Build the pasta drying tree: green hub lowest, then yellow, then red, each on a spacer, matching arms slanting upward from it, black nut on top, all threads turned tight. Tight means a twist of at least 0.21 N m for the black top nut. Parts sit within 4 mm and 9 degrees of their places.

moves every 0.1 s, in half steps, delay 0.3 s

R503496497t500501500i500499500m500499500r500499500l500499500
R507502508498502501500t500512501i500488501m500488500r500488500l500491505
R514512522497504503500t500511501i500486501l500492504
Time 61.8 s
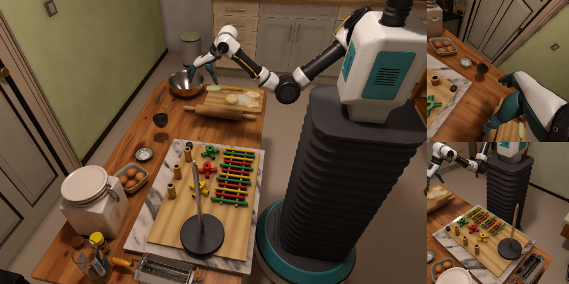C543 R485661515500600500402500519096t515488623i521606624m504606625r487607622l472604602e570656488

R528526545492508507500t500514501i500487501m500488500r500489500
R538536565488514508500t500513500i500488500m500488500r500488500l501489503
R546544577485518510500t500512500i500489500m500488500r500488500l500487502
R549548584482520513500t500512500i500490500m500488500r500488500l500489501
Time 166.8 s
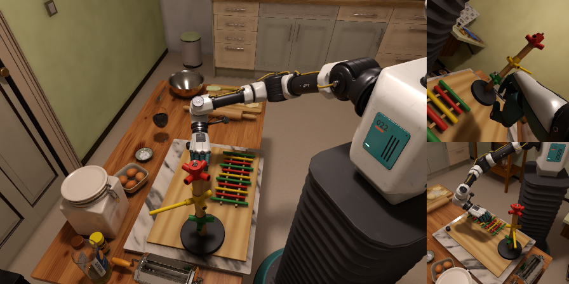C543 R490699423500589455508455411010t517529606i517565608m507543574r490540566l479539559e558643470

R561540579505514496500
R561538579506512498500
R561538579506512498500
R560538581506512498500
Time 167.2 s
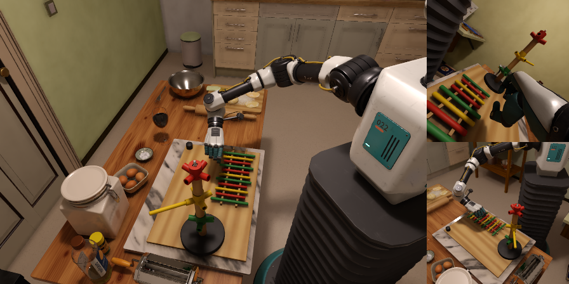C543 R502708440497591458497457410010t517529606i517565608m507543574r490540566l479539559e565631480

R557540581506512498500
R551540575506510498500
R544540563507510499500
R532532546507508499500
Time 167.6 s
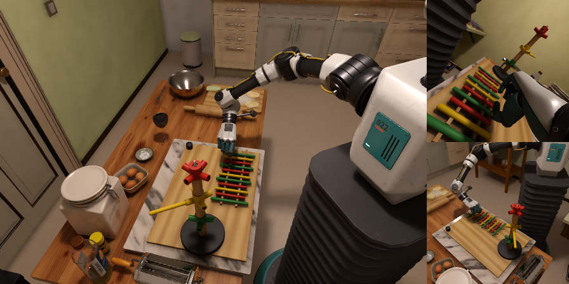C543 R515717458495592462488461409010t517529606i517565608m507543574r490540566l479539559e569626484

R521522527
R509510511503502497500
R501502502
hold
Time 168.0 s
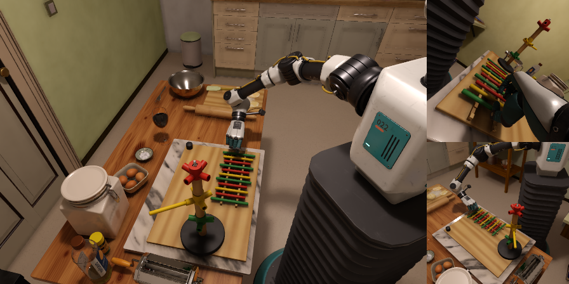C543 R523725470493594465482465408010t517529606i517565608m507543574r490540566l479539559e573630483

R500496497
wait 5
R499496496
hold
R499496496
hold
hold
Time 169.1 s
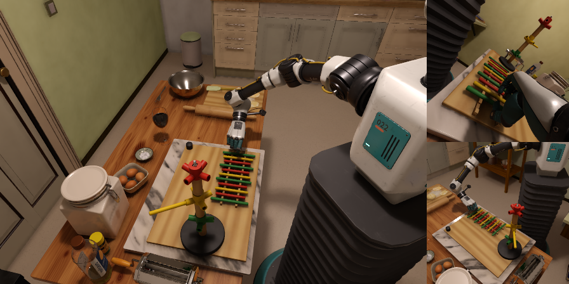C543 R523727471494594466481466408010t517529606i517565608m507543574r490540566l479539559e573632482

R499512498500500503500
R497526497t501503499i501497499m500500499r500500499
R500530494t500501500i500499500m500501500r500501500
R500522494t501504499i501496499m500500499r500500499l500501499
Rt500500501i500500501m499500501r500500501l500501500
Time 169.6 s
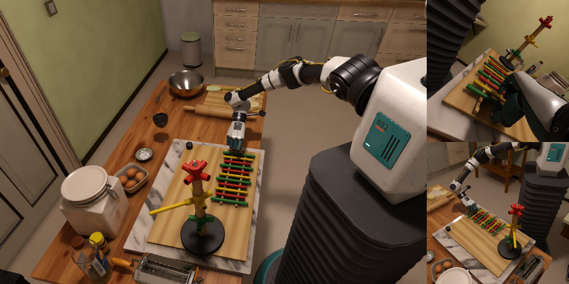C543 R523729472493594466482465408010t517529606i517565608m507543574r490540566l479539559e573634481

R500500497t500503499i500497499m500500499r500500499
Rt500499501i500501501m500500501r500500501l500500501
Ri500501500
hold
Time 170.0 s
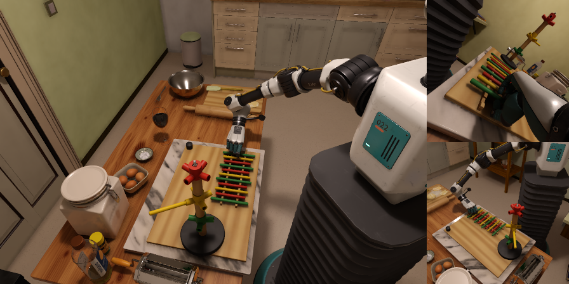C543 R523733471493594466482465408006t518532606i518562607m506543574r490540566l479539559e572640477

Rt500504500i500495500
Rt500505500i500495500
Ri500495500
Ri500499500
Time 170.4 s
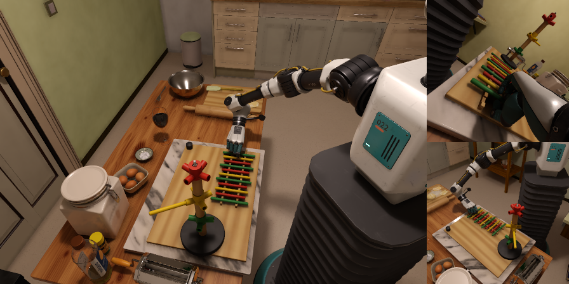C543 R523733471493594466482465408007t518531606i518563608m506543575r490540566l479539560e572641477

Rt500498499i500498499m500500499
Rt500501498i501496498m500500498r500500498l500500498
Rt500504497i501493496m500500497r500500497l501500497
Rm500500497r500500497
R500490497t500505498i501493497m500500497r500500497l501501497
